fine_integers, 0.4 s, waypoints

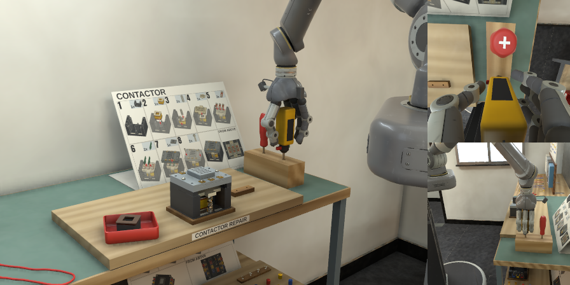R 461 -506 991, -1 -3 -100, -48 -88 3, 74, tips 0 -40 175, 30 34 177, 0 57 179, -30 32 177. Base. Camera 102 807 1321, 39 -88 -25, -91 -41 1
46080,-50587,99134,30139,-7659,-61,7367,0,-4015,17530,3034,3373,17717,0,5681,17853,-3034,3244,17746,0,0,0

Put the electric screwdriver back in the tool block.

45919,-50737,105821,30128,-7676,-68,14540,0,-8526,17601,3034,8365,17784,0,8700,17904,-3034,8223,17822,33,-1,2
